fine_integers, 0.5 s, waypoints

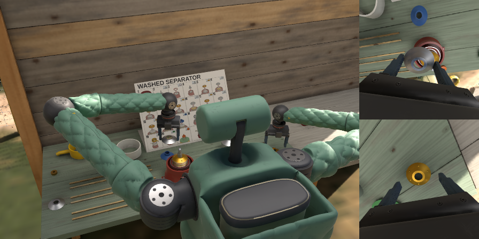R 612 -568 53, 0 0 -100, -42 -91 0, 97. L 660 38 218, 1 1 -100, -38 -92 -1, 77. Base. Camera -657 407 1199, 80 -26 -54, -32 -95 -2
61222,-56811,5280,-30669,6730,-53,9682,65999,3761,21764,-30742,6139,-112,7668,0,0,0

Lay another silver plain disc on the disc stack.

61228,-56817,5299,-30669,6736,-65,9682,60964,-50,19774,-30775,6156,-62,6580,-4,-5,1
